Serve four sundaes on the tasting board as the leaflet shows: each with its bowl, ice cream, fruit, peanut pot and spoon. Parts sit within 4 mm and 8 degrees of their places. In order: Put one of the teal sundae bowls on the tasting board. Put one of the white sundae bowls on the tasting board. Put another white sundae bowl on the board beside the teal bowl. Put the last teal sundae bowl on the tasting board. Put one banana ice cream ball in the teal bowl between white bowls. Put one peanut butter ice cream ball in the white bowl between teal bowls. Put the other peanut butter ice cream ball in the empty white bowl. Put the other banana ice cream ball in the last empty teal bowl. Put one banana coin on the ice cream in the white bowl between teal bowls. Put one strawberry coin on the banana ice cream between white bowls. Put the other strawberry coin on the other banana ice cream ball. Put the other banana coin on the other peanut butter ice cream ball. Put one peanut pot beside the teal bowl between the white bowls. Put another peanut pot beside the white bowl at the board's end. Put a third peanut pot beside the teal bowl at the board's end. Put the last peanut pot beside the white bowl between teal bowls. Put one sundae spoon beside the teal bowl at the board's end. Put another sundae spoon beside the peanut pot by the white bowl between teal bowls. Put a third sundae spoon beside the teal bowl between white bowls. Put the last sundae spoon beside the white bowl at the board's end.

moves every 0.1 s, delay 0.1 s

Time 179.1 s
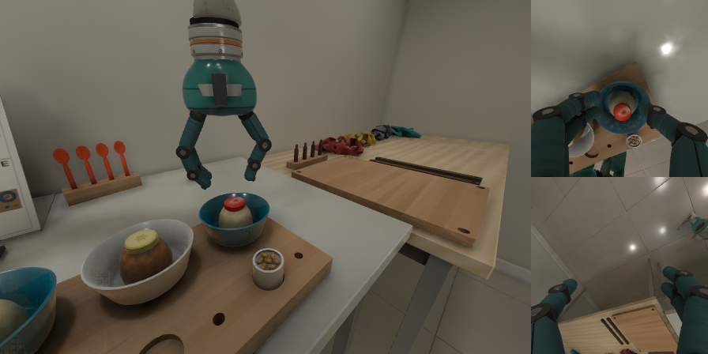C522 R635471226522597513404524483112t500435645i512564647m488563647e606431147 L485528326498600509598500519049t500534645i512467646m488467647e416454304 E519522

L473500543504500501500e487500496
L474500543504500500500e490500496
L474499543504500500500
L474499543504500501500
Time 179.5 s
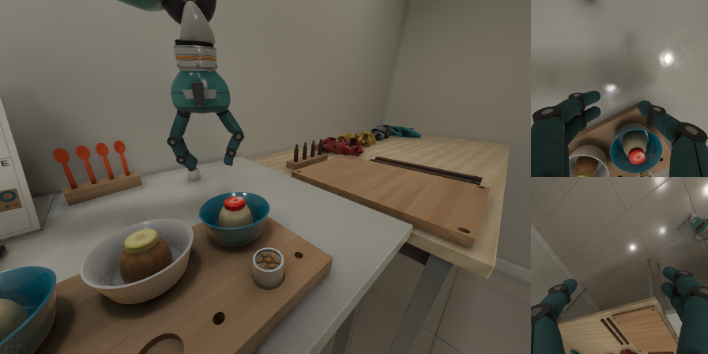C522 R635471226522597513404524483112t500435645i512564647m488563647e606431147 L475528342497599514598500519049t500534645i512467646m488467647e412454302 E519522

L474502543503500501500
L474500544503500500500
L473500543504500501500
L473501543505500501500
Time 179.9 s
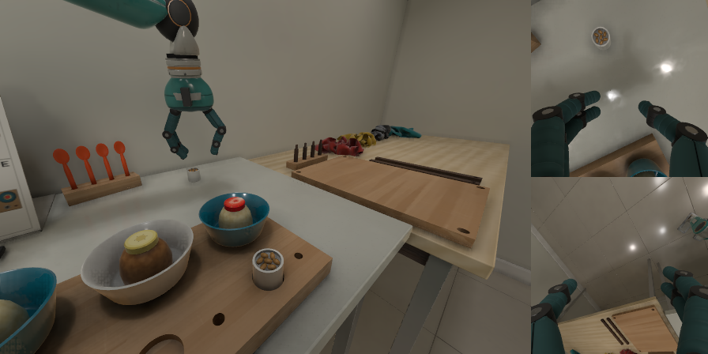C522 R635471226522597513404524483112t500435645i512564647m488563647e606431147 L461528364496598518598500519049t500534645i512467646m488467647e411458303 E519522

L474503542504500501500
L477511539504500501500
L480520534504500501500
L488528520504500500500
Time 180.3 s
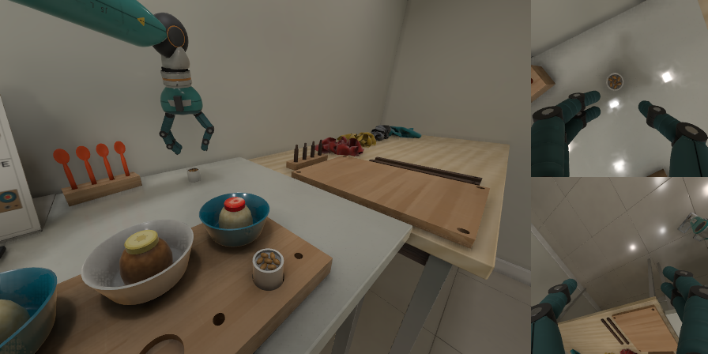C522 R635471226522597513404524483112t500435645i512564647m488563647e606431147 L451533381495597523598501519049t500534645i512467646m488467647e415464305 E519522

L497531507
L500521500
hold
hold
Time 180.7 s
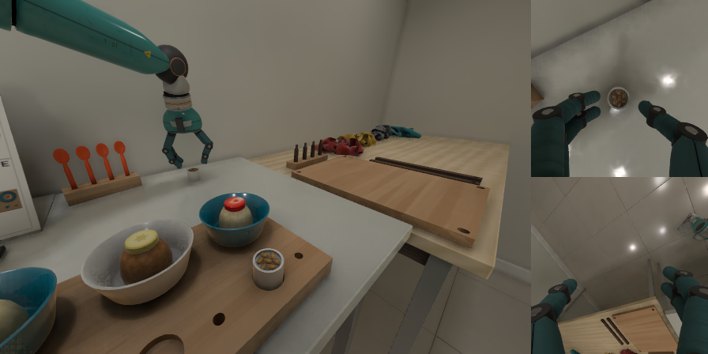C522 R635471226522597513404524483112t500435645i512564647m488563647e606431147 L450542383495597525598500519049t500534645i512467646m488467647e415468306 E519522

hold
hold
L500509502
L500516504
L500517503500500501500
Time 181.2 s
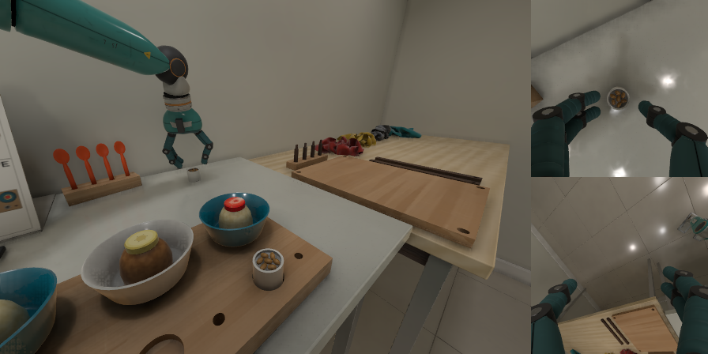C522 R635471226522597513404524483112t500435645i512564647m488563647e606431147 L450543383495597526598500519049t500534645i512467646m488467647e416469306 E519522

L500512502
L501510500
L500508499
L500505500
